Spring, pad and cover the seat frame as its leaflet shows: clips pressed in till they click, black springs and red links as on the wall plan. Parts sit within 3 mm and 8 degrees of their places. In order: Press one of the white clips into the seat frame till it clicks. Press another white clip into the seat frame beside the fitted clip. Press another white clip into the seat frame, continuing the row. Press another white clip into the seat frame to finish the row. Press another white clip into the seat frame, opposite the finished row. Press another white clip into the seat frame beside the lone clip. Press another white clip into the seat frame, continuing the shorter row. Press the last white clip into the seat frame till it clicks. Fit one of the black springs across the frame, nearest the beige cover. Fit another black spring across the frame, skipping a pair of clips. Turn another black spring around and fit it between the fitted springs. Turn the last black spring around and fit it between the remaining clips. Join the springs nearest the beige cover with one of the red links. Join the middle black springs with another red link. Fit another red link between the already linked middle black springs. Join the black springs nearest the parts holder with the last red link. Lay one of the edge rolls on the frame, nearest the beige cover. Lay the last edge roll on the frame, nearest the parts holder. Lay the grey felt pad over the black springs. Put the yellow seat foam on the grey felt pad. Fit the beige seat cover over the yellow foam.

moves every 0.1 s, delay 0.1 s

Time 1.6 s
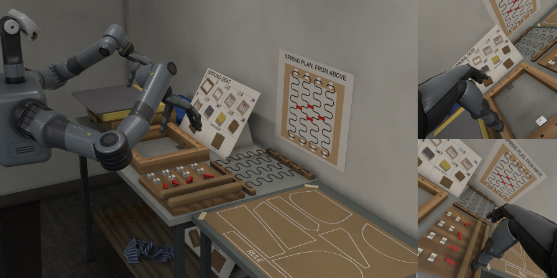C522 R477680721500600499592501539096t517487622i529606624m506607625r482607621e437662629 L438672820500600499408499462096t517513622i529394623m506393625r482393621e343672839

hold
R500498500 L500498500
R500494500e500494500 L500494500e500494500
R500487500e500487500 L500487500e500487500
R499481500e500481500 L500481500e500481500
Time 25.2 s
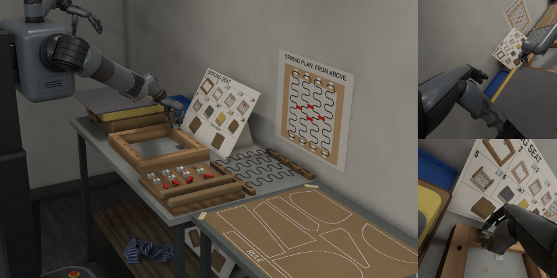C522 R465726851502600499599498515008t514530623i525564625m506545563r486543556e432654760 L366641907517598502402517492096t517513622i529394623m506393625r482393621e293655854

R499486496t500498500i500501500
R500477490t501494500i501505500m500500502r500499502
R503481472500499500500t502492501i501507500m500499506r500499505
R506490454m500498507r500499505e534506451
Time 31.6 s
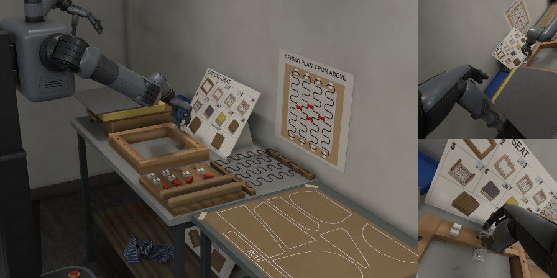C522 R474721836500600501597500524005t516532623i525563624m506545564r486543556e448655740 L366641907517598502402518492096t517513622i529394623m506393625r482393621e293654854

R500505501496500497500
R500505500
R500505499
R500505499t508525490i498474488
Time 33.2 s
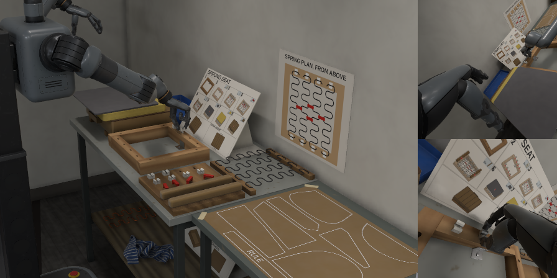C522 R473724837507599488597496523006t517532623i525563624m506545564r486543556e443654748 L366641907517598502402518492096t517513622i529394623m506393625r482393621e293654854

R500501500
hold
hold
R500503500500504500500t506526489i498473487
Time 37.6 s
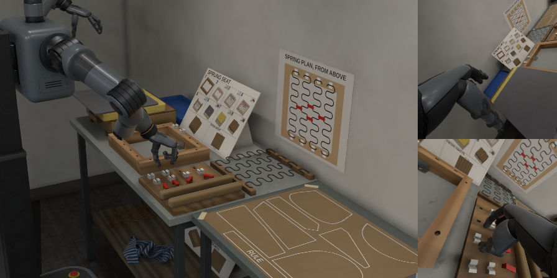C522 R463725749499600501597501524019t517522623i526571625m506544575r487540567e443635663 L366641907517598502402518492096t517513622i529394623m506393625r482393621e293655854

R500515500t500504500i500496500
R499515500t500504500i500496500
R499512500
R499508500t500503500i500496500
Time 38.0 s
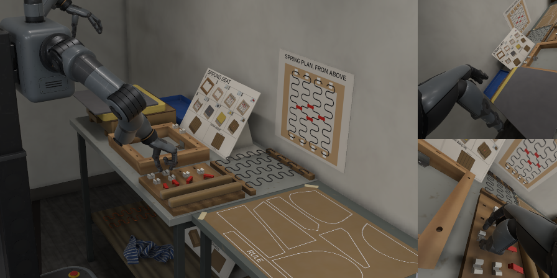C522 R462732750499600500597501524011t517527623i525566625m506544575r487540567e443639664 L366641907517598502402517492096t517513622i529394623m506393625r482393621e293655854

R500504500t500503500i500496500
R500502500t500504500i500499500
Rt501504499i500496499
Rt502514495i499487495m500500497r500500498
Rt503523491i498477490r500500497
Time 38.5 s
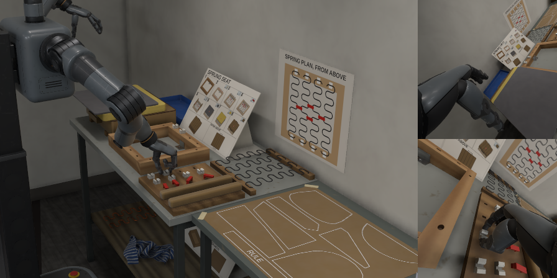C522 R462733750499600501597501524008t517530624i525564625m506544575r487540567e442641664 L366641907517598502402518492096t517513622i529394623m506393625r482393621e293655854

Rt503525491i498476490m500500497
R500498500i498476490m500500497r500500497
R500488500m500500497r500500497
R501476502m500500497r500500497
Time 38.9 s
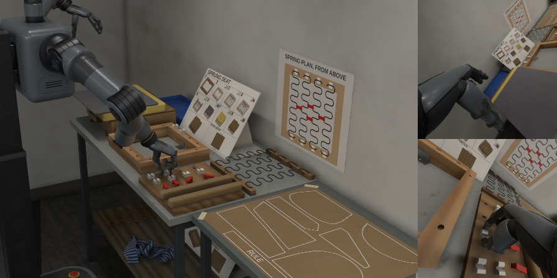C522 R462733750499600501597501524005t514532623i525562624m506544571r487540563e442641664 L366641907517598502402518492096t517513622i529394623m506393625r482393621e293655854

R503468510t507524491m500500497r500500497e508483501
R506467521
R510478535m500500497r500501497
R513492546500499500500
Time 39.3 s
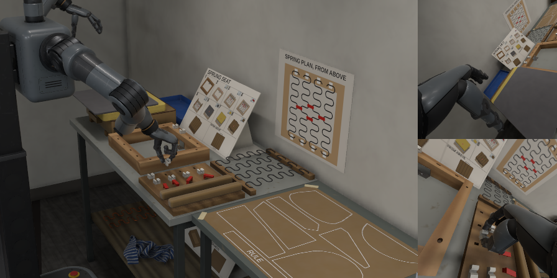C522 R464721754500600501597500524005t514532623i525562624m506544567r487540560e445635665 L366641907517598502402518492096t517513622i529394623m506393625r482393621e293654854

R515499551m500500497
R514501550t508524491m500501498r500501499e515523542
R513501550e513519544
R513501549e510517544
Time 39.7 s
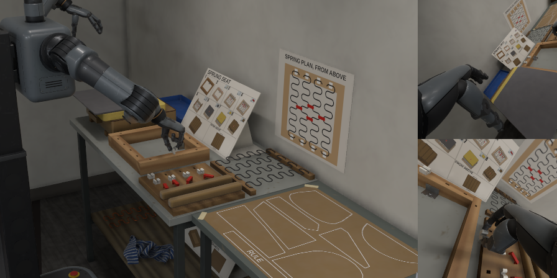C522 R470719778499600501597501525005t515532623i525562624m506545564r487542557e453647685 L366641907517598502402517492096t517513622i529394623m506393625r482393621e293654854

R514501549e508514544
R514501549e506511545 L500500500
R514501549e503508545
R514501548e501506545
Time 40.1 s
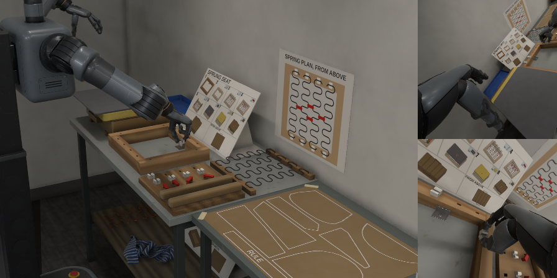C522 R475720796499600500597501525006t515532623i525562624m506545563r487542557e455652700 L366641907517598502402517492096t517513622i529394623m506393625r482393621e293655854

R512501543e499504541
R510501537e497502535
R509500530e496500529
R507500523e497499522
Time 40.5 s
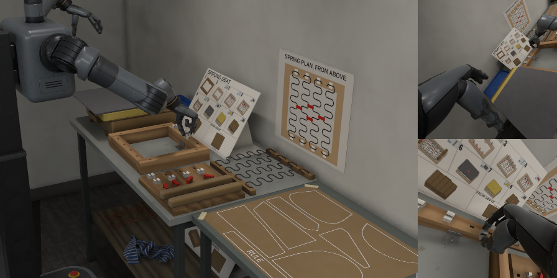C522 R481721817499600500597501525006t515532623i525562624m506545563r487542557e454653722 L366641907517598502402517492096t517513622i529394623m506393625r482393621e293654854

R504500512
hold
hold
R500500499
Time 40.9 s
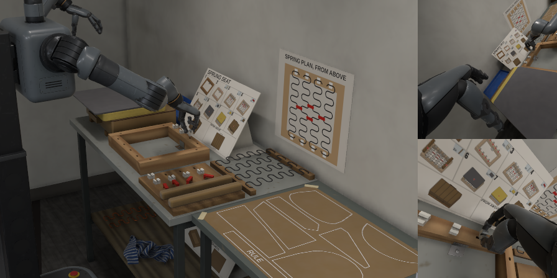C522 R482721822499600500597500525006t515532623i525562624m506545563r487542557e454653725 L366641907517598502402517492096t517513622i529394623m506393625r482393621e293655854

hold
R500502500501501499500
R500504501501503498500t508524491i498476489r500501499
R500506500
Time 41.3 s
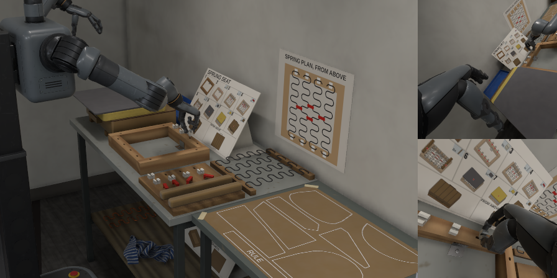C522 R482721822500600501597500524006t515532623i525562624m506545563r487542557e454654725 L366641907517598502402518492096t517513622i529394623m506393625r482393621e293655854

R500506500
R500505500
R500504500
hold
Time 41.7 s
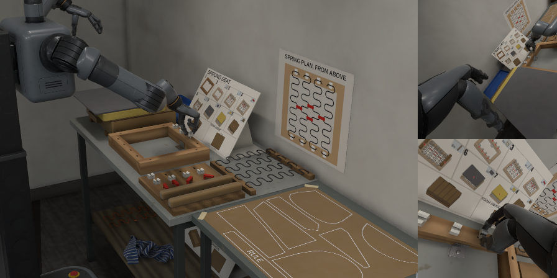C522 R482723822501600502597498522006t517531623i525562624m506545563r486543556e453655726 L366641907517598502402518492096t517513622i529394623m506393625r482393621e293655854

hold
hold
hold
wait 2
R501500500
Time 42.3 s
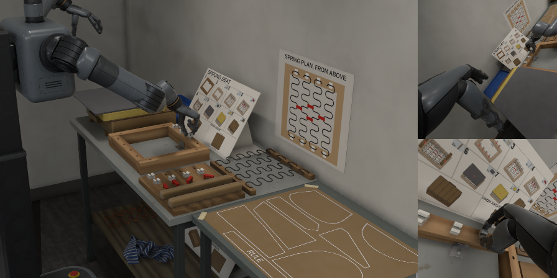C522 R482724822501600502597499522006t517531623i525562624m506545563r486543556e452655726 L366641907517598502402518492096t517513622i529394623m506393625r482393621e293655854

hold
hold
R500504500500504500500t506526490i498475489
R500507501499507500500t506527489i498474488
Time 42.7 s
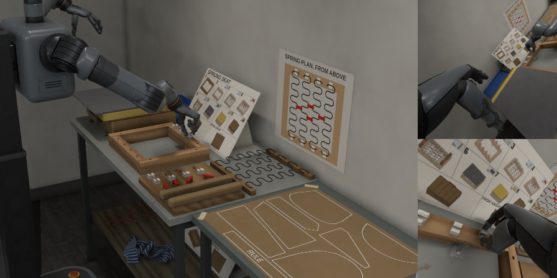C522 R482724822501600502597499523006t517531623i525562624m506545563r486543556e452655726 L366641907517598502402518492096t517513622i529394623m506393625r482393621e293655854

R500509501499505500500
R500510500
R500513499
R501515499
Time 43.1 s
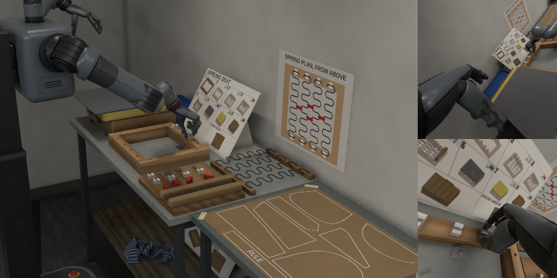C522 R482726822502600501599498516006t516532623i525562624m506545563r486543556e450657729 L366641907518598502402518492096t517513622i529394623m506393625r482393621e293655854

hold
R501514499t505527490
hold
hold
R501506499t504520493i498481492
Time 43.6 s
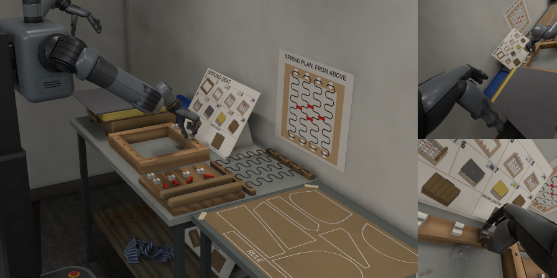C522 R482727822502600502599498516006t514531623i525561624m506545563r486543556e450657729 L365641907518598502402518492096t517513622i529394623m506393625r482393621e293655854

R501499499t502507498i500493498
R501499499t500499500i500501500
R500497499t500499500
R498487497t500499500i500502500e505493495
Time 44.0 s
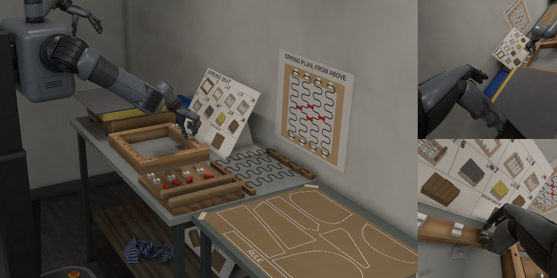C522 R482726822501600501599499516008t514529623i525562624m506545563r486543556e451657729 L366641908517598502402517492096t517513622i529394623m506393625r482393621e293655854

R496478492i500502500
R491481478500499500500t500494500i500506500m500499502r500499502
R485489464t502492501i501507501m500499505r500499505
R481495454500499501500m500500506r500499505e505498454
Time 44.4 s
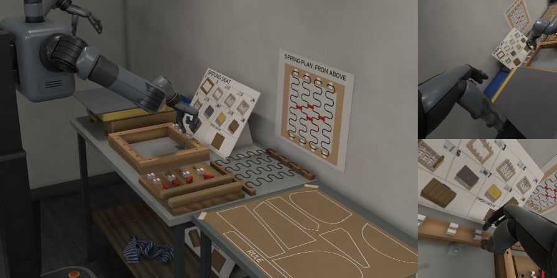C522 R480719818501600501599499516012t514527623i525565624m506545564r486543556e453655723 L366641908517598502402518492096t517513622i529394623m506393625r482393621e293654854

R480499451500498501500i500503500m500500506r500499505e502496452
R479501451t501499500i500502500m500500506r500499505e499495452
R479501451499499501500m500499505r500499505
R479501451499498501500
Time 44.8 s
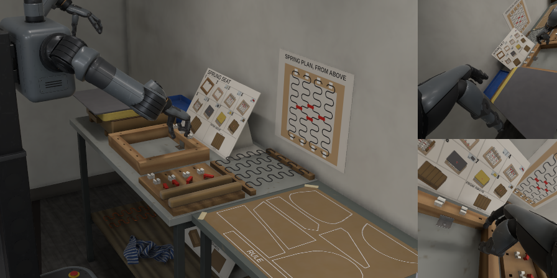C522 R472718797501600502598499518021t516521624i526571625m506544572r487541563e454653702 L366641907517598502402518492096t517513622i529394623m506393625r482393621e293654854

R480501451
R480501451500499501500e491484456
R479501451500499501500e490479457
R479501451500498501500
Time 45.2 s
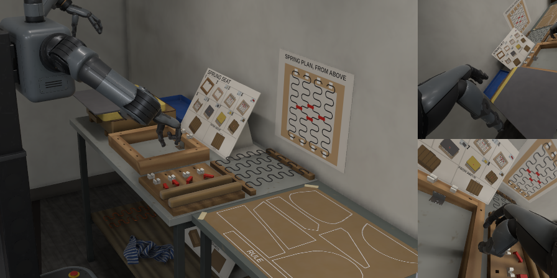C522 R464718776500600501598499520020t517521624i526572625m506543575r487541566e451648683 L366641907517598502402518492096t517513622i529394623m506393625r482393621e293655854

R480501452
R481501453499499500500
R482501455499498500500
R484505463
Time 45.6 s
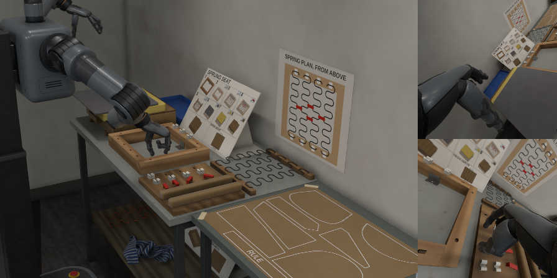C522 R455718755500600501597500522020t517521624i526572625m506543575r487541566e444638665 L366641907517598502402518492096t517513622i529394623m506393625r482393621e293654854

R488511471500499501500
R493516482
R497517492
R499511498
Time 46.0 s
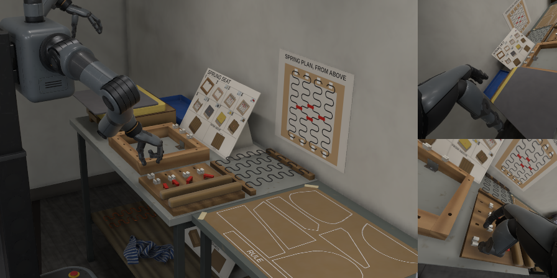C522 R450722743499600501597500524020t517521624i526572625m506543575r487541566e439631657 L366641907517598502402518492096t517513622i529394623m506393625r482393621e293654854

hold
hold
R500500500
R500501500t500503500i500498500
R500506500t500505500i499496500e502503503
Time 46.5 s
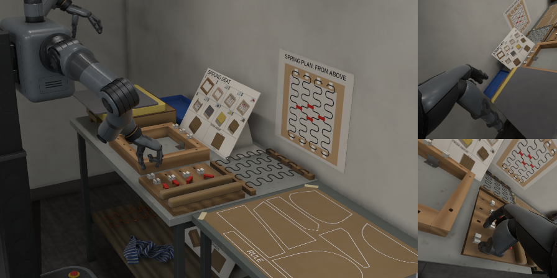C522 R450725742499600501597501524020t517521624i526572625m506543575r487541566e439633657 L366641907517598502402518492096t517513622i529394623m506393625r482393621e293654854

R500512500t500505500e502507504
R500515501t500504500i500496500e501510504
R500516500t500504500i500496500
R500513500t500504500i500496500
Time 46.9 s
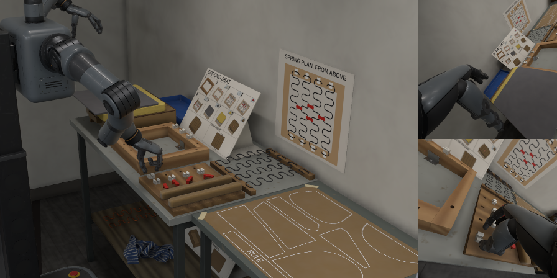C522 R450729742499600501597501524013t517526624i525568625m506543575r487541566e439635659 L366641907517598502402517492096t517513622i529394623m506393625r482393621e293655854

R500508500t500504500i500496500
R500504500t500504500i500496500
R500502500t501504499i500496499
Rt502514496i499486495m500500498r500500498
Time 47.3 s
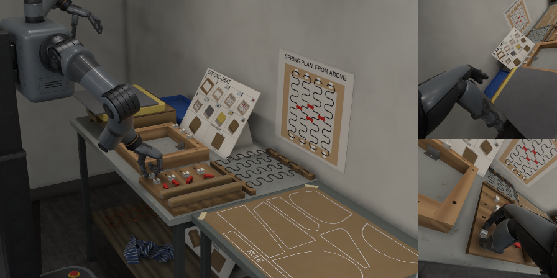C522 R450733742499600501597500524008t516529624i525564625m506543575r487541566e439638660 L366641907517598502402518492096t517513622i529394623m506393625r482393621e293655854

Rt503523491i498477490m500500497r500500497
Rt503525490i498476489m500500497
Rt504526490i498475489m500500497r500500497
R500498500t506525491m500500497r500500497
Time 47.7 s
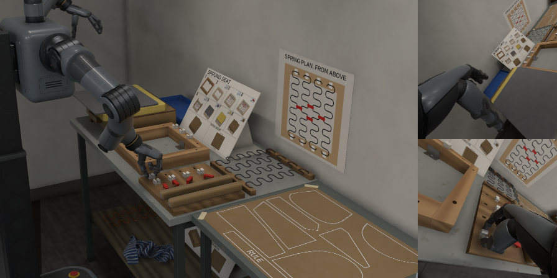C522 R450733742499600501597501524005t515532623i525562624m506544572r487541564e439638660 L366641907517598502402518492096t517513622i529394623m506393625r482393621e293655854

R500488500m500500497
R501476501m500500497r500500497
R507468509
R513467520t508525490m500500497r500501497
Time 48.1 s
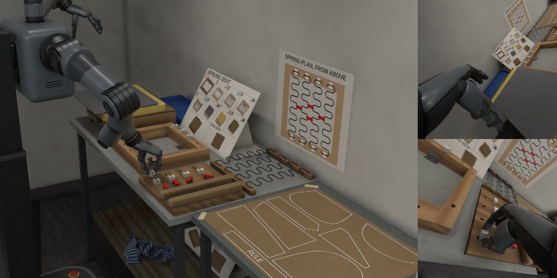C522 R450728743499600501597501524004t513532623i525562624m506544568r487541560e439635659 L366641907517598502402517492096t517513622i529394623m506393625r482393621e293655854

R520478533e516504517
R526491541
R529499545t508525491m500501498r500501499
R529501545
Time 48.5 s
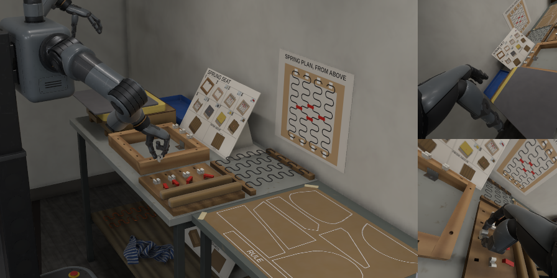C522 R458719755499600501597500524004t514532623i525562624m506544565r487542558e445636665 L366641907517598502402518492096t517513622i529394623m506393625r482393621e293654854

R529501545500499499500e516519536
R528501544e515515537
R528501545e513514538
R528501545501500500500e511512539
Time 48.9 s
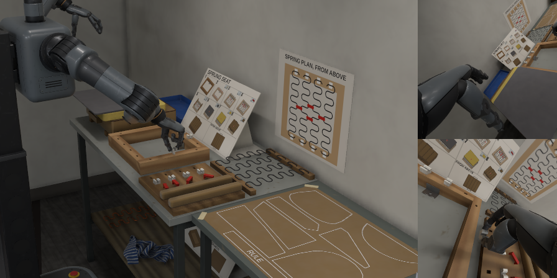C522 R470720775500600500597500525005t514532623i525562624m506545564r486542557e452645681 L366641907517598502402518492096t517513622i529394623m506393625r482393621e293654854

R528501544e509509539
R528501542t509525491i498475489e507508539
R525500538e505506537
R522500534501499499500e504503533
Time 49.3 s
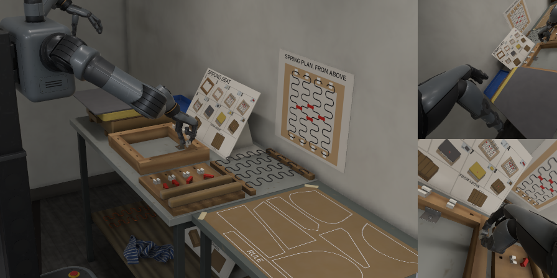C522 R482720794499600501597501525005t515532623i525562624m506545564r486542557e456649698 L366641907517598502402517492096t517513622i529394623m506393625r482393621e293654854

R518500528
R513501520
R507500511
R503500503
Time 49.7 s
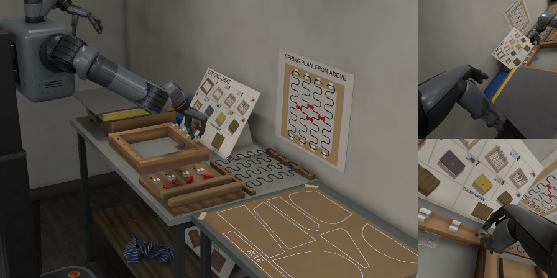C522 R490721807499600501596500526006t516531623i525562624m506545564r486542557e457651712 L366641907517598502402517492096t517513622i529394623m506393625r482393621e293655854

hold
hold
R499502500498499497500
R499504500497498495500
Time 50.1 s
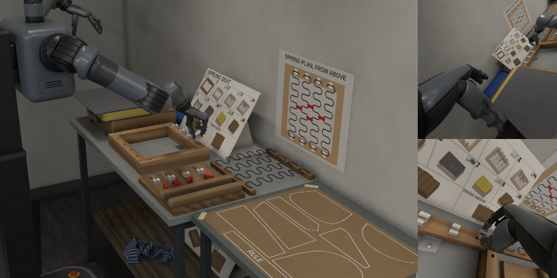C522 R491721807500600502596500526006t516531623i525562624m506545564r486542557e457651712 L366641907517598502402518492096t517513622i529394623m506393625r482393621e293655854

R499505500498498496500
R499506500
R500506500
R500504499
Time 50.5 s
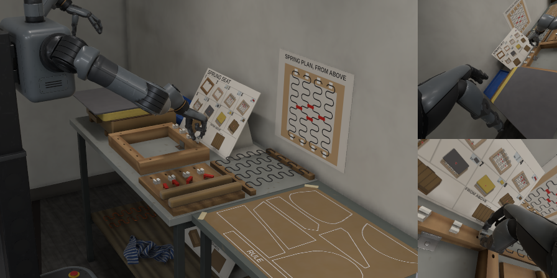C522 R490723807505600499596496529006t516531623i525562624m506545564r486542557e456652713 L366641907517598502402518492096t517513622i529394623m506393625r482393621e293655854

R500502499
R501502500
R501501500
hold
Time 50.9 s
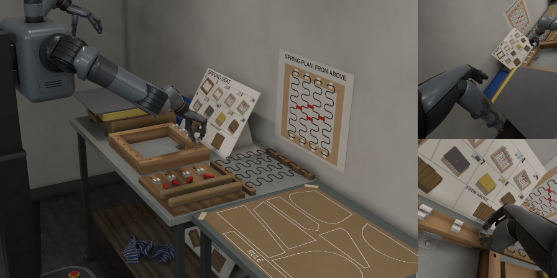C522 R490724807505600499596496529006t517531623i525562624m506545564r486542557e456652713 L366641907517598502402518492096t517513622i529394623m506393625r482393621e293655854

R501500500500501500500t506527489i498474488
R500503501500507500500t506528488i498473487
R500506502501513500500
R500509502501510500500
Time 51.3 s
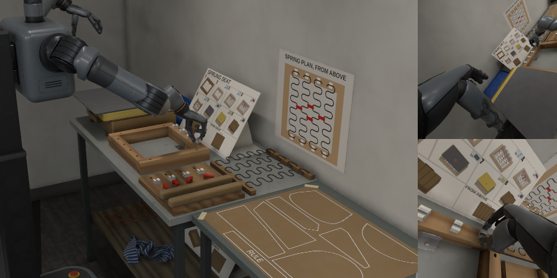C522 R490724807505600499597496524006t517531623i525562624m506545564r486542557e455653714 L366641907517598502402518492096t517513622i529394623m506393625r482393621e293655854

R500510501
R501512500
R501514500
R501514499e499501503
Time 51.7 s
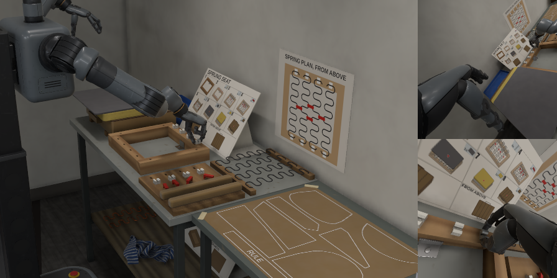C522 R490726808505600499599495516005t514531623i525561624m506545564r486542557e453655717 L366641907518598502402518492096t517513622i529394623m506393625r482393621e293654854

Rt506528489i498474488
hold
hold
R501505499t505521493i498480492
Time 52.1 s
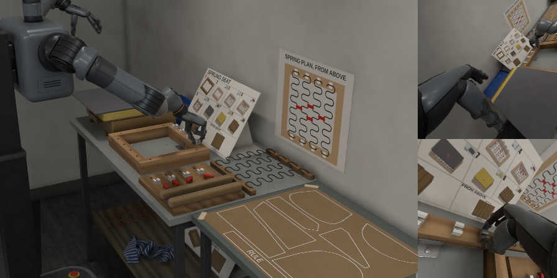C522 R490727808505600500599495515005t513532622i525561624m506545564r486542557e454655717 L365641907518598502402518492096t517513622i529394623m506393625r482393621e293654853

R501499499t502507498i499493498
R501498500t500499500i500500499
R500496500t500499500i500501500
R500486497t500499500i500502500
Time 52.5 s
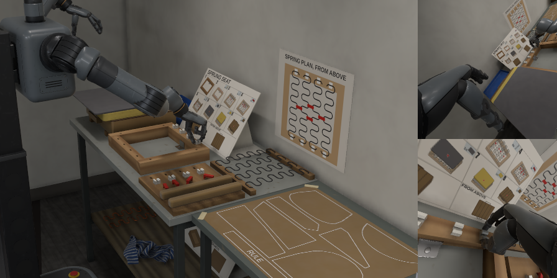C522 R491726808504600499599496516007t513529623i525562624m506545564r486542557e454655717 L366641907517598502402517492096t517513622i529394623m506393625r482393621e293654854

R500477491i500502500
R501481475500499501500t501494500i501506500m500500502r500499501
R503490458500498502500t502492501i500507501m500499505r500499505e506486457
R504496448500497502500t503493501i501506501m500500506r500498506e503483449
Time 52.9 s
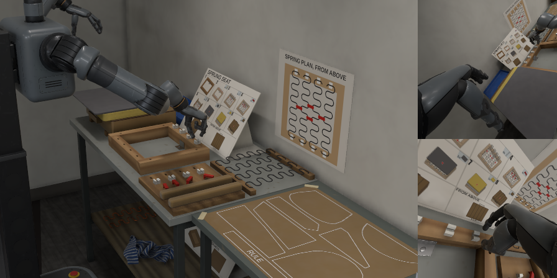C522 R491719803504600499599496516011t513528623i525565624m506545564r487542557e456652710 L366641908518598502402518492096t517513622i529394623m506393625r482393621e293654854

R504499446500497502500m500500506r500499506e498483449
R504500445501498502500t502498500i500502500m500500506r500499505e494481451
R504500446501498502500
R504500448500497502500m500500503r500500502
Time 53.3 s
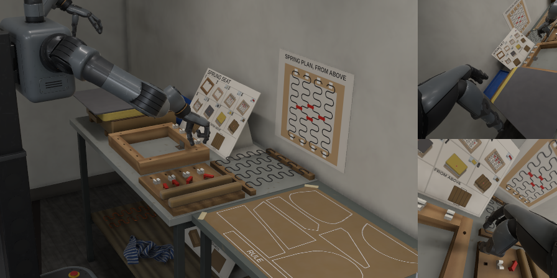C522 R493718780502600500598498520020t516521624i526571625m506544572r487540564e455644688 L366641907517598502402518492096t517513622i529394623m506393625r482393621e293654854

R504501450
R504505457500498501500
R503510466501498501500
R502516479
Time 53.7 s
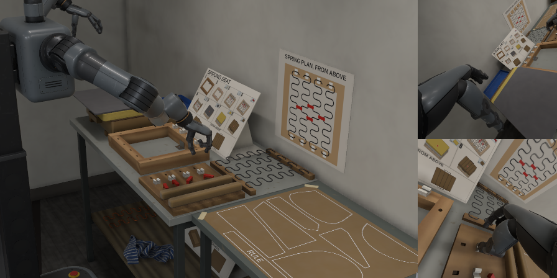C522 R495719759500600500597500523021t517520623i526572625m506544575r487540566e450635671 L366641907517598502402518492096t517513622i529394623m506393625r482393621e293654854

R501518491
R500513498
hold
hold
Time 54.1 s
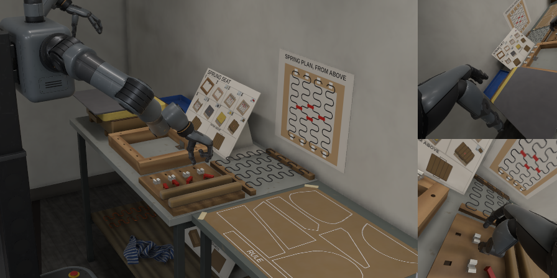C522 R495725753500600501597500524021t517520623i526572625m506544575r487540566e448636669 L366641907517598502402518492096t517513622i529394623m506393625r482393621e293654854

hold
hold
R500506500t500503500i500498500
R500513500t500505500i499495500e502505505
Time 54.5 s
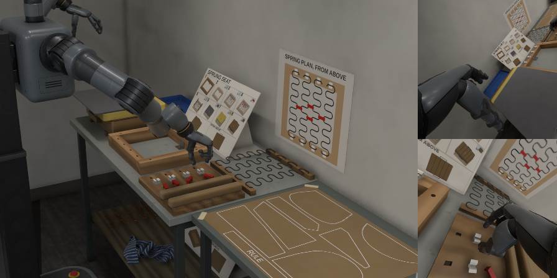C522 R495725754500600501597500524021t517520623i526572625m506544575r487540566e448636669 L366641907517598502402518492096t517513622i529394623m506393625r482393621e293654854

R500516500e501507505
R500515501t500504500i499495500
R499513500t500503500i499495500
R500508500t500503500i499495500
